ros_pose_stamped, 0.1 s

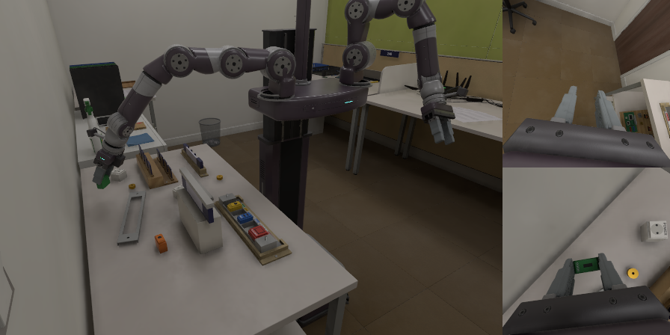R -112 -794 108, -29 -41 -86, -81 59 -1, 44. L 435 229 229, 64 -31 -71, -20 -95 24, 35. Base. Camera 970 -769 606, -79 41 -45, 47 88 -2
right_pose: {position: {x: -0.1121, y: -0.7938, z: 0.1078}, orientation: {x: 0.435, y: -0.861, z: 0.123, w: 0.233}}
right_gripper: {position: 0.0438}
left_pose: {position: {x: 0.4350, y: 0.2290, z: 0.2293}, orientation: {x: 0.923, y: -0.049, z: 0.352, w: 0.150}}
left_gripper: {position: 0.0352}
base: {forward: 0.0000, left: 0.0000, turn_left: 0.000}

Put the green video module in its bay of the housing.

right_pose: {position: {x: -0.1129, y: -0.7927, z: 0.1109}, orientation: {x: 0.435, y: -0.861, z: 0.123, w: 0.233}}
right_gripper: {position: 0.0340}
left_pose: {position: {x: 0.4341, y: 0.2293, z: 0.2297}, orientation: {x: 0.922, y: -0.049, z: 0.353, w: 0.150}}
